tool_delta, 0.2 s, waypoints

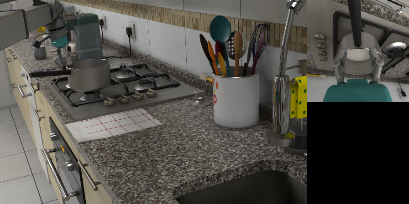R -356 320 1532, 11 99 9, -69 1 72, 45. Camera 486, -2 31 95, 100 8 0

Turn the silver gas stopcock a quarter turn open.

R494490500500500501500
